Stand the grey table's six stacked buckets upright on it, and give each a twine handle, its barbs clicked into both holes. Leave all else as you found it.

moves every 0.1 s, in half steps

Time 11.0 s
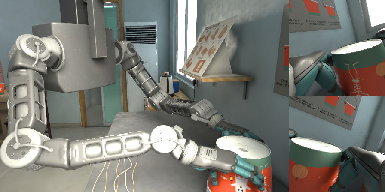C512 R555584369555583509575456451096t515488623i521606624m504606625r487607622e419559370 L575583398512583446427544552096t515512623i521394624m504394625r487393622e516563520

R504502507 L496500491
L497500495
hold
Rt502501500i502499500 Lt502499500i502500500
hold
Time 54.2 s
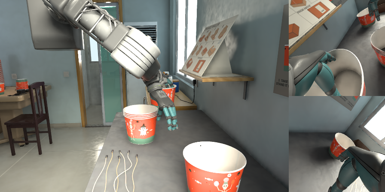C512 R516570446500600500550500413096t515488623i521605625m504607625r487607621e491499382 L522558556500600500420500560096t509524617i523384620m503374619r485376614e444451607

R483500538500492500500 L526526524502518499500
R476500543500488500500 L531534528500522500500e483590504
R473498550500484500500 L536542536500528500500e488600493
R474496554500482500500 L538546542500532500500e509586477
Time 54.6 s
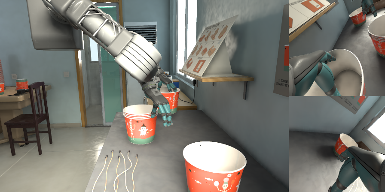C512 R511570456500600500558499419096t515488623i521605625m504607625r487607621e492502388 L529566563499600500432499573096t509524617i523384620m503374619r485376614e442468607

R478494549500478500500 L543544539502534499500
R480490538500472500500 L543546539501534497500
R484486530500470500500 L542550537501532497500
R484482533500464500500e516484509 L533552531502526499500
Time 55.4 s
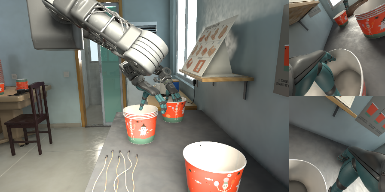C512 R503562473501600499593499463096t515488623i521605625m504607625r487607621e498498395 L540583573500600500458500591096t509524617i523384620m503375619r485376614e457491584

R480478542500454500500
R471482553500462500500e517490532 L499502503
R463488571501476502500e514506560
R457494590501488502500e506524588
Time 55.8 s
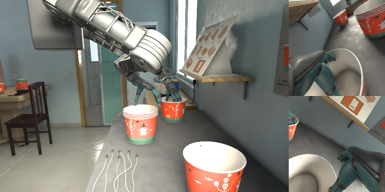C512 R497559486500600500599500487096t515488623i521605625m504607625r487607621e501497402 L541583573500600500458500591096t509524617i523384620m504374619r485376614e458491584

R451498599e494532605
R456500585e488528593
R468500560e489518566
R482500531
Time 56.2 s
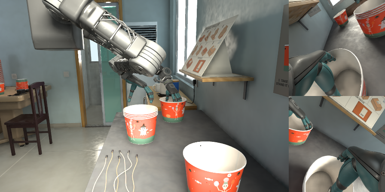C512 R488559502500600500599500487096t515488623i521605625m504607625r487607621e499503421 L541583573500600500458500591096t509524617i523384620m504374619r485376614e458491583

hold
R500500500
hold
Lt498505497i500498499m501494498r499495497
R499508498500496500500 Lt499502499i500499500m500498499r500498499
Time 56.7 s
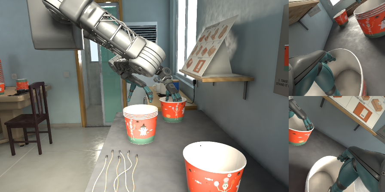C512 R488559503500600500599500487096t515488623i521605625m504607625r487607621e499503423 L541583573500600500458500591096t509524617i523384620m504374619r485376614e458491584

R498520497500490500500 Lt501500500m500501500r500501500
R498536494500484500500 Lt501501500m500501500r500501500
R498552494500478500500
R498562494500472500500e502498482
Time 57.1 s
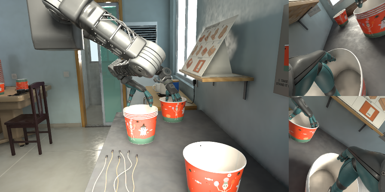C512 R488567502500600500600500499096t515488623i521605625m504607625r487607621e499503420 L540583573500600500458500591096t509523618i523385620m504375619r485376614e458491583

R498564494500472500500e502496482
R498552494500476500500e500498486 Lt501500500i500498499m500502501r500502501
R497536495500484500500e500500490 Lt503495502i499502501m500510503r501508505
R501520497500492500500 Lt503494503i499504502m500512504r502510505
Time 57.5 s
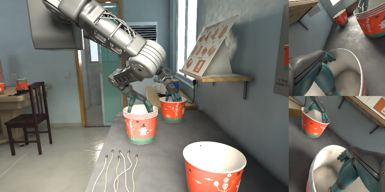C512 R487578501500600499599500516096t515488623i521605625m504607625r487607621e499503417 L540583573500600500458500591096t511522619i523384620m504378621r485379616e458491583

Lt503493504i498507503m500512504r502511505
R500500500 Lt503494503i499506503m500508503r501508503
Li499505502m500506502r500506502
Rt500498499i500504498m500504499r500504499 Lm500504501r500503501
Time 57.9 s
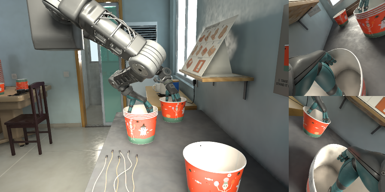C512 R487579501500600499598500518096t515488623i521605625m504607625r487607621e499503417 L540583573500600500458500591096t514514622i521393624m504391625r487391621e457491584

Rt499488495i501503499m500507498r499507498 Lt501498500r500502501
Rt499487494i502503499 Lt500499500
Rt500491496m500507498r499506497 Lm500501500
Rt500493496i501503499m500507498r499506497
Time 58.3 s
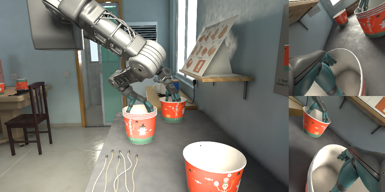C512 R487579501500600499598500517096t514475618i523608624m504614623r486615619e499503417 L540583573500600500458500591096t515512623i521394624m504393625r487393622e457491584

Rt499493496i500503499m500507498r499506497
Rm500507498r499506497
Rt499497498i500503499m500507497r499506497
Rt501496497m501507497r499506497
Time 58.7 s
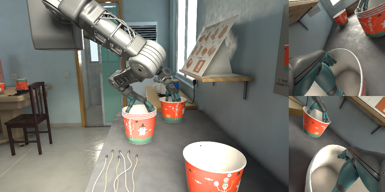C512 R487579501500600499598500517096t512473616i523611622m504621621r486620617e499503417 L540583573500600500458500591096t515513623i521394624m504394625r487393622e457491584

Rt502495497i500503499r499506497
Ri500503499m501507497r498506497
R500500500t500494496i500503499
Rt496494496r497506497
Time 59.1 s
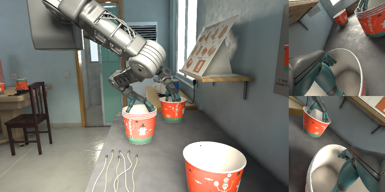C512 R487579501500600499598500517096t512474617i523614621m504623621r486621616e499503417 L540583573500600500458500591096t515513623i521394624m504394625r487393622e457491584

Rt497494496i501503499
hold
hold
R500494500
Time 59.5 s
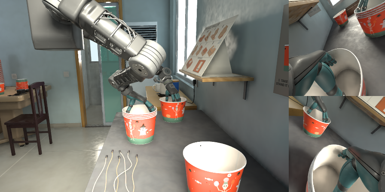C512 R487579501500600499598500517096t508475617i524617619m504624620r485622616e499503417 L540583573500600500458500591096t515513623i521394624m504394625r487393622e457491584

R500482500
R500458500
R500430500e517474493
R500406500e523466494 L497486499
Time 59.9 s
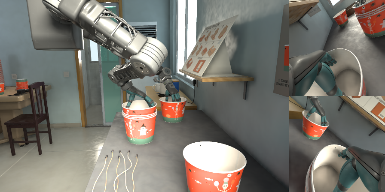C512 R487570501500600500598500517096t508475617i524617619m504624620r485623616e501500416 L540583573500600500458500591096t515513623i521394624m504394625r487393622e458491583

R500392500e524464496 L490466500
R498392501500500500500e522464500 L478448493
R498396501e519466504 L465438478
R508412494500498500500e518466495 L454448454
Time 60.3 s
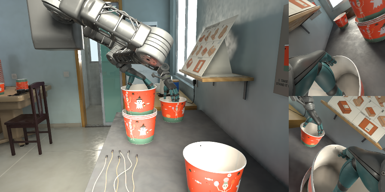C512 R487549501500600500598500517096t508475617i524617619m504624620r485623616e506493416 L537575571500600501458500591096t515513623i521394624m504394625r487393622e450483596

R522436483500494500500 L442470426498498501500
R545462463499490498500 L436488401498496501500e472468533
R570486443499486498500 L433498391498496501500e483472521
R588500431500482500500 L434496392498496501500e496470512
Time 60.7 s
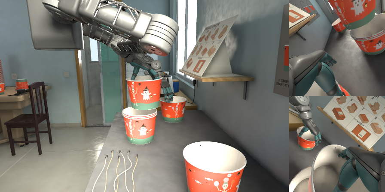C512 R496537493501600500597499524096t508475617i524617619m504624620r485623616e508484403 L522569552500600501456499590096t515513623i521394624m504394625r487393622e444475604

R595504426500480500500 L434490392498496501500e506466506
R590508429500482500500 L437482400497494499500e519452499
R577514438500484500500 L446474413498494501500e528448491
R568518447500484500500 L451466424498492501500e522454493
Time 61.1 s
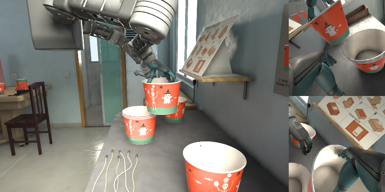C512 R515539478500600500593500538096t508475617i524617619m504624620r485623616e502474379 L509566531500600500452500588096t515513623i521394624m504394625r487393622e447466604

R564534452500484500500 L452470422498492501500e506488498
R561556451500484500500 L444478414e499528496
R558570451500484500500 L441484409501496502500e500546490
R563580450501482497500 L439492403e505558482
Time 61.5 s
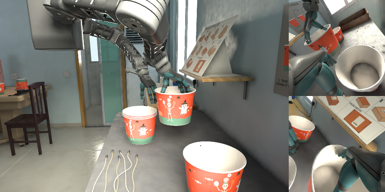C512 R529550468499600499587501549096t508475617i524617619m504624620r485623616e496472370 L497560512499600500449499586096t515513623i521394624m504394625r487393622e448468603

R565586449501480497500 L444498410e510556476
R565588446500480500500 L458500432e511542478
R563586450500482500500 L476500458e507526486
R559584455502482499500 L489500483e503512493
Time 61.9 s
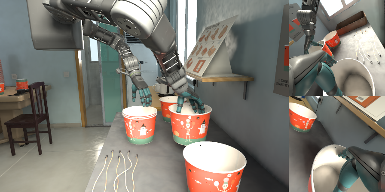C512 R542569456500600499579501561096t508475617i524617619m504624620r485623616e494475369 L488560497500600500448500585096t515513623i521394624m504394625r487393622e450478598

R547576463502486499500 Le500502500
R530560477500490500500 L501500502
R515542490
R505526497
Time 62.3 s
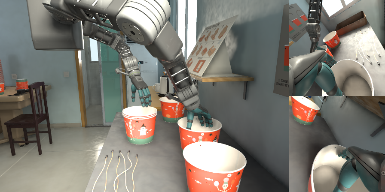C512 R550583451500600500573500568096t508475617i524617619m504624620r485623616e497478373 L488560497500600500448500585096t515513623i521394624m504394625r487393622e450478598

R499514498
hold
hold
hold
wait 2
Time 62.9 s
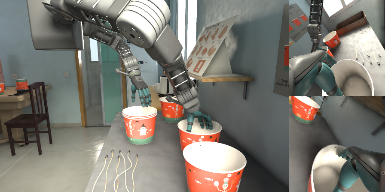C512 R550585451500600500574500568096t508475617i524617619m504624620r485623616e496479374 L488560497500600500448500586096t515513623i521394624m504394625r487393622e450478598

hold
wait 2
Le481526503
Le466548506
L497502499e460554505
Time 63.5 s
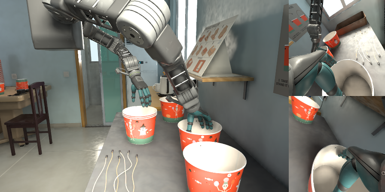C512 R550585451500600500574500568096t508475617i524617619m504624620r485623616e496479374 L488560497499600500448500586096t515513623i521394624m504394625r487393622e447483599

Le460554501
Le459554496
L501502502e458554495
Le458552492
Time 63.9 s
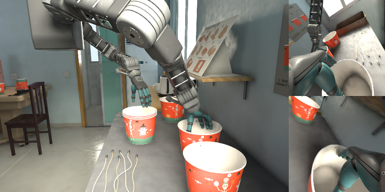C512 R550585451500600500574500568096t508475617i524617619m504624620r485623616e496479374 L488560497499600500448500586096t515513623i521394624m504394625r487393622e438495598

Le458550488
Le457550483
Le458550480
Le457550476
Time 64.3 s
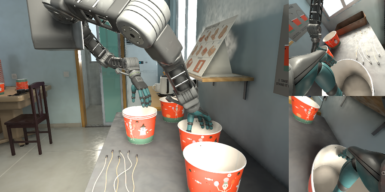C512 R550585451500600500574500568096t508475617i524617619m504624620r485623616e496479374 L488560497499600500448500586096t515513623i521394624m504394625r487393622e429506595

Le457550471
Le457548469
Le456546464
Le458546459
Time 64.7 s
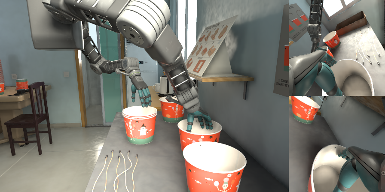C512 R550585451500600500574500568096t508475617i524617619m504624620r485623616e496479374 L488560497500600500448500586096t515513623i521394624m504394625r487393622e420516588

Le457546454
L498502501e467532462
Le483514482
R501500502
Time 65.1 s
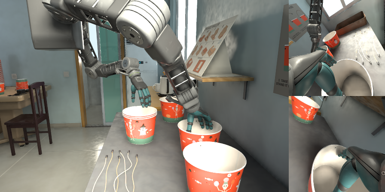C512 R550585450500600500574500568096t508475617i524617619m504624620r485623616e496479374 L487560497500600500448500586096t515513623i521394624m504394625r487393622e413523581

hold
hold
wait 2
Rt501494497i500503498m500506497r500506496
Rt500497499i500501500m500503499r500503498 L498510501500506500500
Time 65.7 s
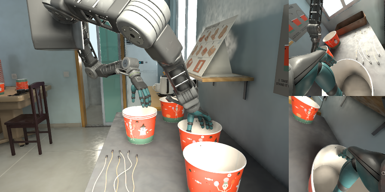C512 R550585451500600500574500568096t508476617i524617619m504624620r485623616e497479374 L488560497500600500448500586096t515513623i521394624m504394625r487393622e413523581

Rt500499500m500499500r500499500 L498524504500516500500
Rr500499501 L496540505500528500500
Rt500498499m500498501 L494554506500538500500
Rt503503501i499496502m500491503r501492504 L493562507500542500500
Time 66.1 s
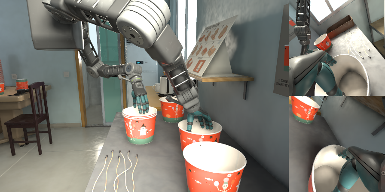C512 R550585451500600500574500568096t509477618i524618619m504623620r485622616e497479374 L486570498500600500470500595096t515513623i521394624m504394625r487393622e415521582

Rt505507503i498492503m500488504r502489504 L493560507500540500500
Rt505508504i498492504m500488504r502489504 L493546504500530500500
Rt503506503i498494503m500492502r502493502 L495530503500520500500
Rt502504502i499496502m500495501r501496501 L497514502500510500500
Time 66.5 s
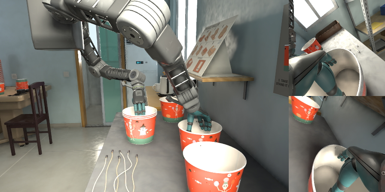C512 R550585451500600500574500568096t514485622i521609623m504609625r487609621e497479374 L485579499500600500490500599096t515513623i521394624m504394625r487393622e419521582

Ri499497501r500497501
Ri500498501m500498501r500498501
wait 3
Lt500501500i501497499m500493498r499493498
Lt500506498
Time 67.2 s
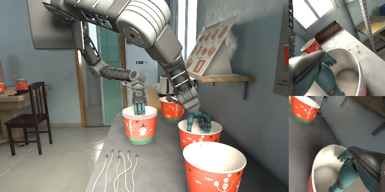C512 R550585451500600500574500568096t515487623i521606624m504607626r487607622e497479374 L485579499500600500490500600096t515513622i521394624m504392625r487391621e419521582

Lt500509496i502497499m500493498r499494498
Lt499510495i501497499m500493498r499494497
Lt499508496m500493498r499494497
Lt497507496i500497499m500493498r499494497
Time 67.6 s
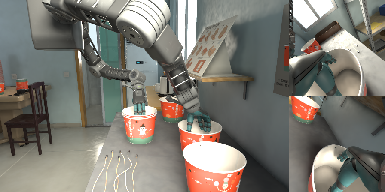C512 R550585451500600500574500568096t515487623i521606624m504607626r487607622e497479374 L485579499500600500490500600096t514523618i523390623m504382622r486382618e419521582

Lt497505498i500497499m500493498r499494497
Lt497504498m501493497r499494497
Lt500504498i500497499m501493497r500494496
Li500497499m500494497r500494496
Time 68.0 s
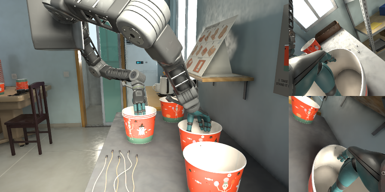C512 R550585451500600500574500568096t515487623i521606624m504607626r487607622e497479374 L485579499500600500490500599096t511524618i523387621m504375620r485377615e419521582

Li500497499m500494497
Lt501507496r499494496
L502498499i501497499m499494497r498494496
L502490499m499494497
R500496500 L500476500t502509495m499494497
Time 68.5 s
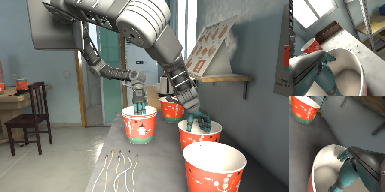C512 R550585451500600500574500568096t515487623i521606624m504607626r487607622e497479374 L485578499500600500490500599096t511523618i524383619m504373619r485375614e419521582

R493478500 L500446500t503509495i500497499m500494497r498494496
R484458501 L500418500
R469440511500504500500 L502400499
R451434524500510500500 L500392500
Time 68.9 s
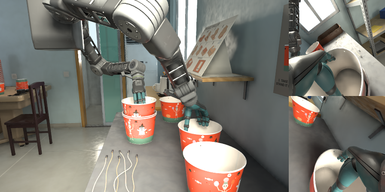C512 R546576452500600500575500567096t515487623i521606624m504607626r487607622e494476369 L485562499500600500490500599096t512522619i524382619m504373619r485375613e421518585

R429456545500520500500e488508489 L500390500
R414482566500528500500e500530514 L499396503
R408494579500534500500e510548537 L501420519498492501500
R410494578500538500500e515556550 L501448540498482501500
